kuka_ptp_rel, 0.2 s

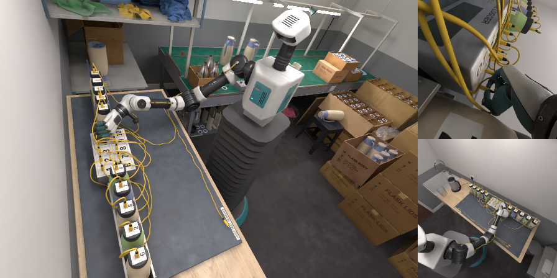R joints 33 25 72 50 -40 -104, 699 -416 123, 81 -43 -40, 47 88 0, 0, tips 17 37 106, 18 56 108, 6 44 63, -10 41 56, -21 41 51. Torso joints 427. Base. Camera 952 340 870, -62 -39 -68, -67 71 21

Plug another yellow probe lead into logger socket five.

PTP_REL {A1 -0.36, A2 0.00, A3 -0.19, A4 0.71, A5 1.11, A6 -0.28}
SET_thumb({thumb_x 0.5, thumb_y 2.9, thumb_z -2.5})
SET_index({index_x 0.4, index_y -2.1, index_z -2.5})
SET_middle({middle_x 0.0, middle_y 1.0, middle_z -0.3})
SET_ring({ring_x 0.4, ring_y 1.3, ring_z -0.7})
SET_little({little_x -0.4, little_y 1.0, little_z -0.1})
